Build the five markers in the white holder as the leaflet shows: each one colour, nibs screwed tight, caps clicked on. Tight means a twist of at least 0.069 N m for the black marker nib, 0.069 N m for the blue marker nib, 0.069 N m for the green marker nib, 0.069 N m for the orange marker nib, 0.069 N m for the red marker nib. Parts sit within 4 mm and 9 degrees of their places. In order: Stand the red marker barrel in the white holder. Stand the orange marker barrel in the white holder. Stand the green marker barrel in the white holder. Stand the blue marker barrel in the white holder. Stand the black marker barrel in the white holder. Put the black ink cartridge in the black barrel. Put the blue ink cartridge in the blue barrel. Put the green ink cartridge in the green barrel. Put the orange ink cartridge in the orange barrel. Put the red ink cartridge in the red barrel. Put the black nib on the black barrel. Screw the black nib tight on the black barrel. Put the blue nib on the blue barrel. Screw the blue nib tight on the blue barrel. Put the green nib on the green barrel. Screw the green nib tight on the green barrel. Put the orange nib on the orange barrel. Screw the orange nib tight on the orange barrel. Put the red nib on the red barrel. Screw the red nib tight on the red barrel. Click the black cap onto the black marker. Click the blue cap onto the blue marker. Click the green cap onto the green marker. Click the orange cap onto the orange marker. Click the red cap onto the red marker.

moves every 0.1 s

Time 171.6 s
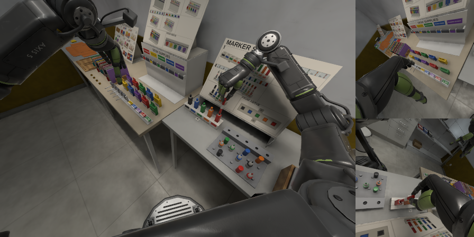C549 R552584349499600500404499471000t515535624i516556625m506545563r490543556l478542551e605568301 L448555352500600499521499402096t515512623i521394624m504394625r487393622l472396602e399538283

hold
R499500499
R500501499500500499500
R500502499
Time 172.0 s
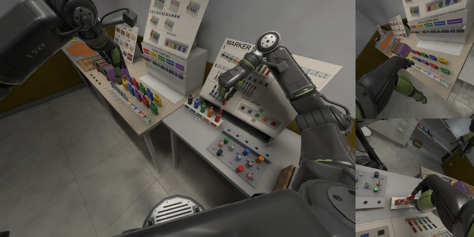C549 R552585349500600500404500471000t516535624i516556625m506545563r490543556l478542551e605568301 L448555352500600499521499402096t515512623i521394624m504394625r487393622l472396602e399538283

R499501499
R499502499
R499503499
R500504499
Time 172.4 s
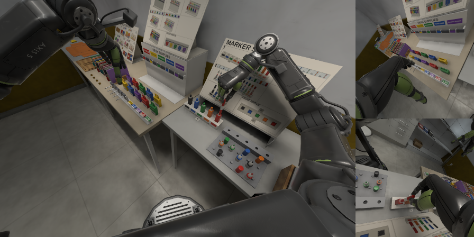C549 R552587349500600500404500471000t516535624i516556625m506545563r490543556l478542551e605569301 L448555352500600499521499402096t515512623i521394624m504394625r487393622l472396602e399538283

R500504498
R499504498
R499503499
hold
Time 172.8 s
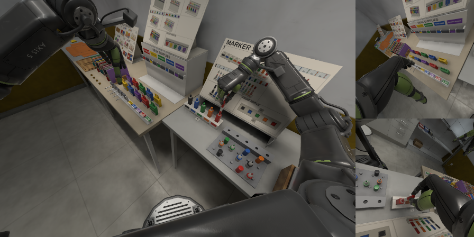C549 R552589349500600500404500471000t516535624i516556625m506545563r490543556l478542551e606570300 L448555352500600499521499402096t515512623i521394624m504394625r487393622l472396602e399538283

hold
hold
R499505498
R499512498
R499518499
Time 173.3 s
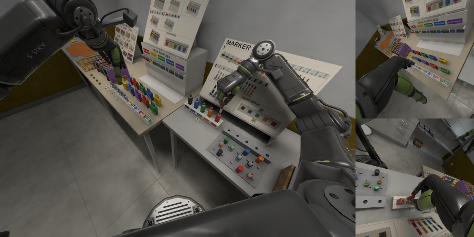C549 R552592349500600500404500471000t516535624i516556625m506545563r490543556l478542551e606571300 L448555352500600499521499402096t515512623i521394624m504394625r487393622l472396602e399538283

R500521499
R500523499
R499522499
R499517499
